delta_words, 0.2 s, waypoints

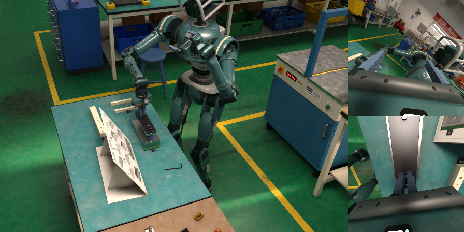R -140 1245 1732, 0 100 -1, -82 0 -57, 8. L 59 759 1685, -56 11 82, 72 -41 55, 110. Base. Camera 1367, 2 59 81, 100 -4 0

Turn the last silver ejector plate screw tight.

R right 1 cw 29 close 8 L right 0 B500500500
